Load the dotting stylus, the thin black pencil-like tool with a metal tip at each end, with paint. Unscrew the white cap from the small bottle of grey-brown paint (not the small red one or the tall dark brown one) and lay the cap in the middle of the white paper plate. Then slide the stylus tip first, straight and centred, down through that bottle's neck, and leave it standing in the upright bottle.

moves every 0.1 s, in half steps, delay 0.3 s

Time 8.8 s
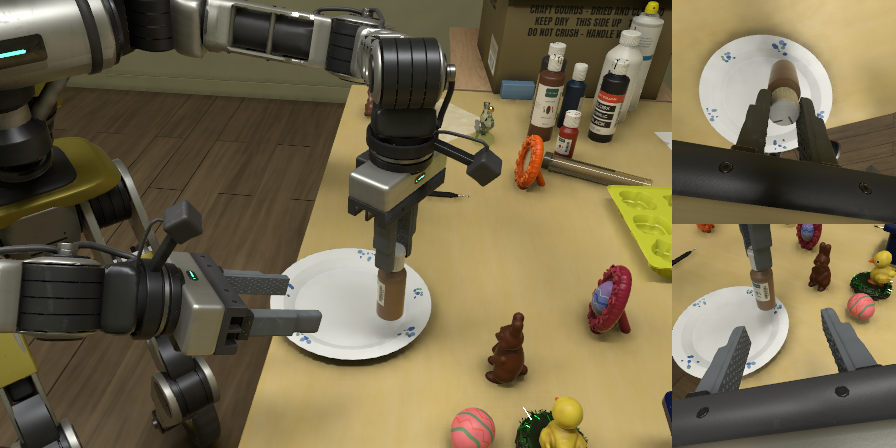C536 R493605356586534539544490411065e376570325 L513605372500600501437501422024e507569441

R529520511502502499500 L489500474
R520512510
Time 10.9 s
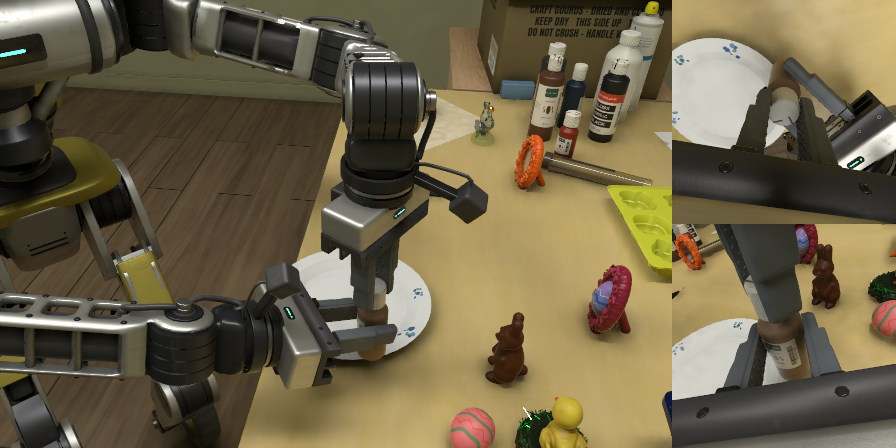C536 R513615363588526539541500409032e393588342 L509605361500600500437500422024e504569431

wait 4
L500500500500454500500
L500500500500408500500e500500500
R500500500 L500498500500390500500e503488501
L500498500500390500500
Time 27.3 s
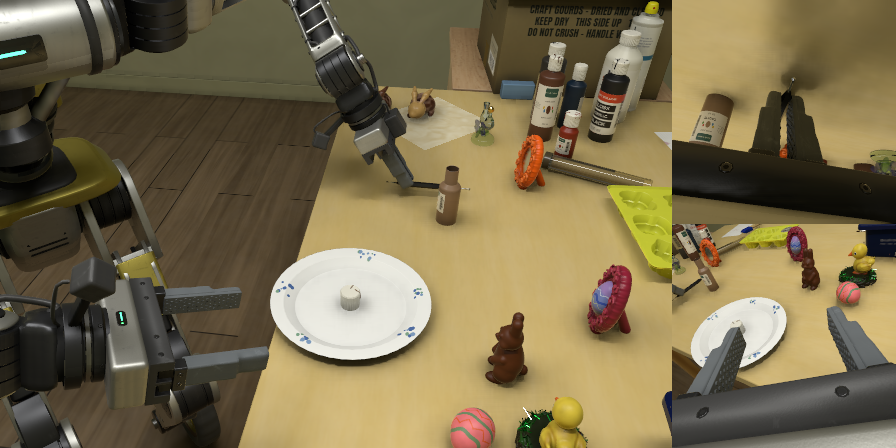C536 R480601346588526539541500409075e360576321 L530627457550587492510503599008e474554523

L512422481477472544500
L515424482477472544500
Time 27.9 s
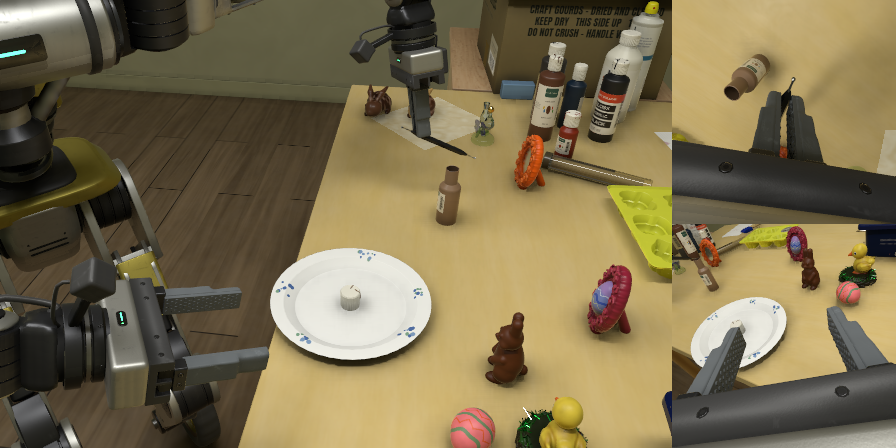C536 R480601346588526539541500409075e360576321 L534599451505597476470524592008e482557517

L519444483479472543500
L519450483479472541500
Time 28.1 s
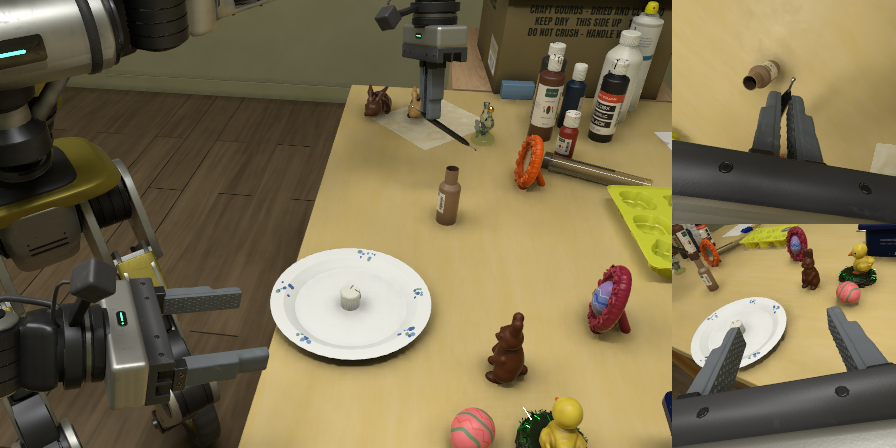C536 R480601346588526539541500409075e360576321 L536591449492594468456525586008e486558513

L518460479479472541500
L515470478479474541500
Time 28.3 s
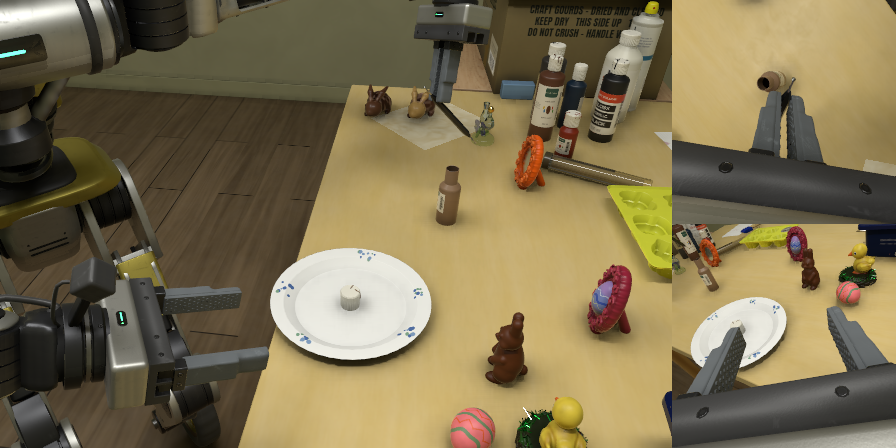C536 R480601346588526539541500409075e360576321 L538585447480589459443523579008e491558508

L514480478479472541500
L514488478479472541500
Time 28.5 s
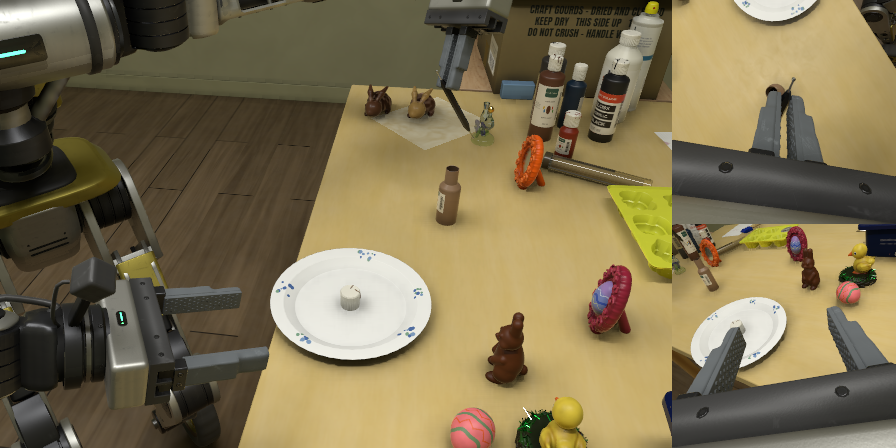C536 R480601346588526539541500409075e360576321 L540582445473583452434520572008e494558504

L512498479478474540500
L509508482482478534500
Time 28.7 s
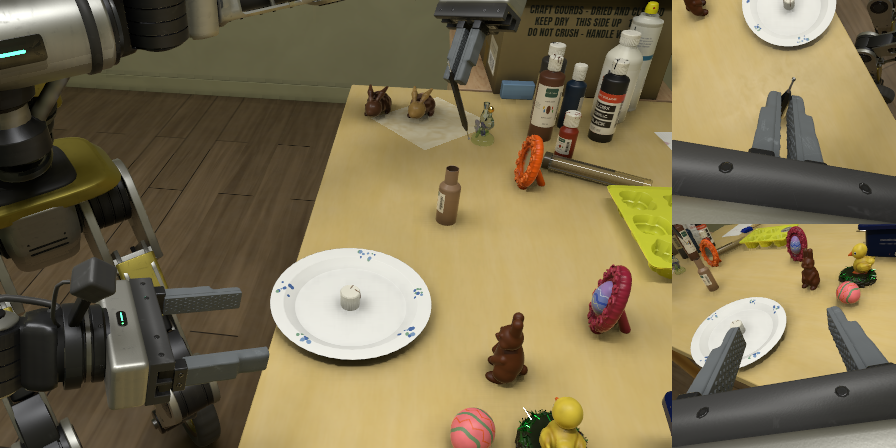C536 R480601346588526539541500409075e360576321 L542579442464571440422512561008e496559502

L502518489489486523500
L499526492495492510500
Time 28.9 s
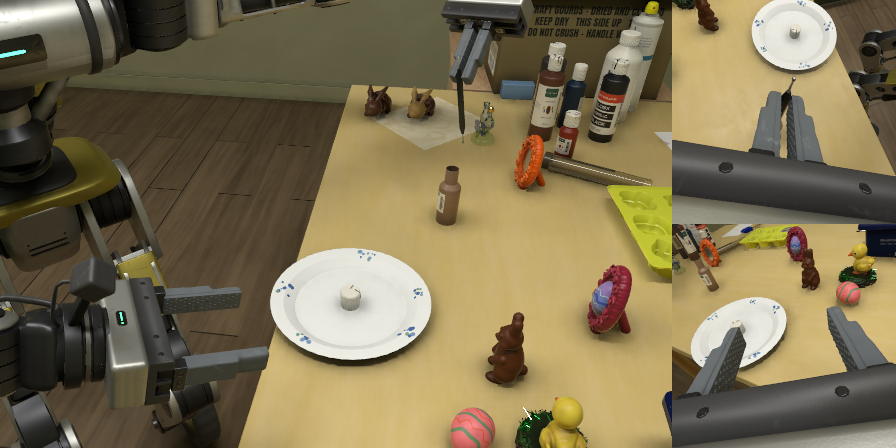C536 R480601346588526539541500409075e360576321 L543579440460561431415504553008e497559500

L499518498
hold
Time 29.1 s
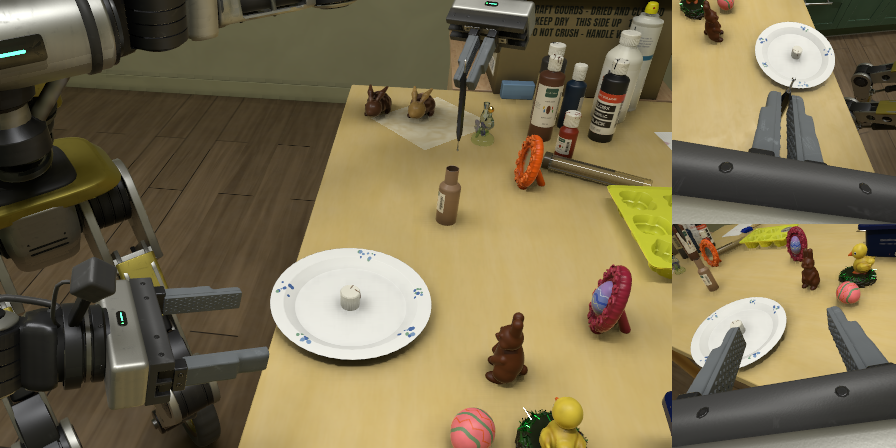C536 R480601346588526539541500409075e360576321 L543581439459556428413500550008e497559500

L500500500
hold
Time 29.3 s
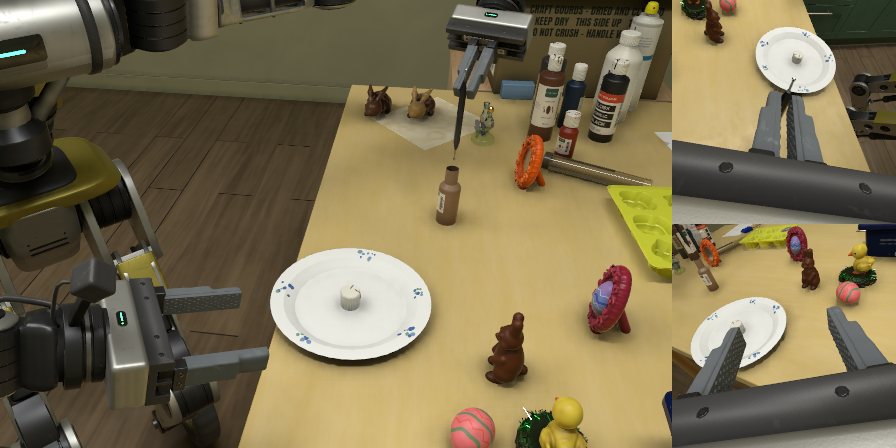C536 R480601346588526539541500409075e360576321 L543583439460555427412500548008e497559501

L500502500
L500508500
L500518500
L500522500
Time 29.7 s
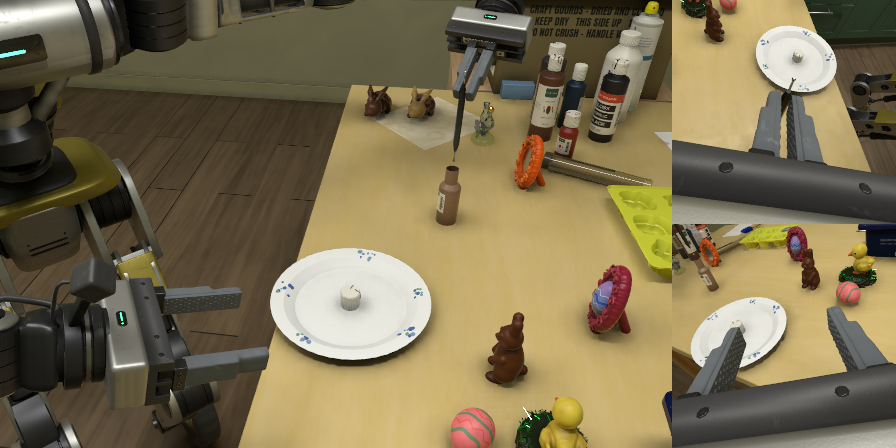C536 R480601346588526539541500409075e360576321 L543583439460555427412500548008e497559501

L501524502
L501526502
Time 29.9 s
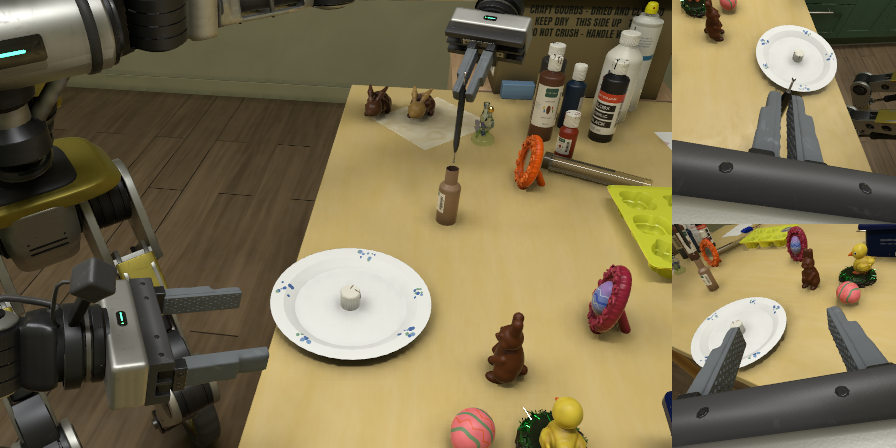C536 R480601346588526539541500409075e360576321 L543584439460555427412500548008e497560501

L500528500
L500536500
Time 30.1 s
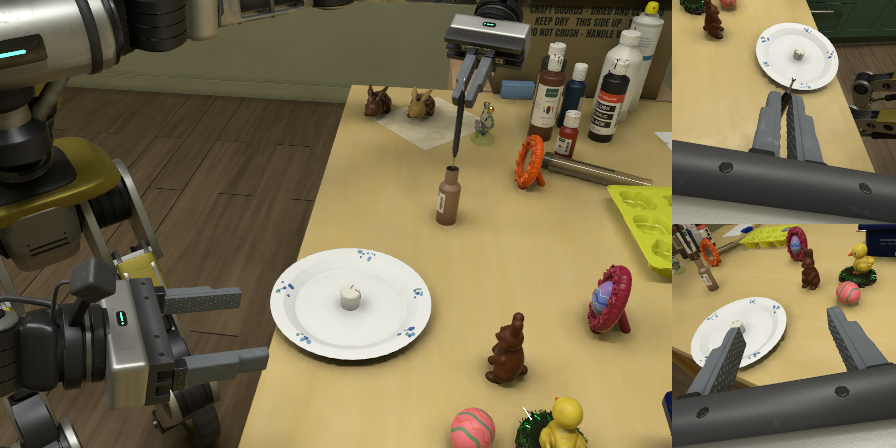C536 R480601346588526539541500409075e360576321 L543587439460555427412500548008e497560501

L500542500
L500544500
